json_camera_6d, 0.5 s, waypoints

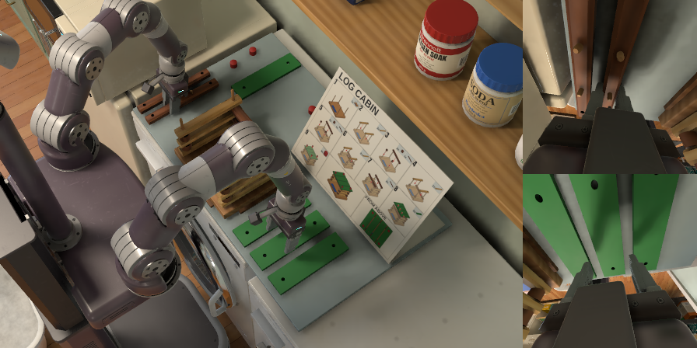R 49 158 1792, -11 59 80, 57 70 -43, 68. L -261 -198 2059, -12 59 80, 57 70 -43, 25. Base. Camera 1694, -3 -51 -86
{"right": {"position": [0.049, 0.158, 1.792], "rotation": [0.812, -0.410, 0.416, 0.573, 0.698, -0.429], "gripper": 0.068}, "left": {"position": [-0.261, -0.198, 2.059], "rotation": [0.811, -0.407, 0.419, 0.573, 0.698, -0.430], "gripper": 0.025}, "base": [0.000, 0.000, 0.000]}

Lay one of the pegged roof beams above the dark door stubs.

{"right": {"position": [0.049, 0.158, 1.792], "rotation": [0.812, -0.410, 0.416, 0.573, 0.698, -0.429], "gripper": 0.068}, "left": {"position": [-0.247, -0.241, 1.913], "rotation": [0.821, -0.398, 0.410, 0.559, 0.705, -0.436], "gripper": 0.000}, "base": [0.000, 0.000, 0.000]}
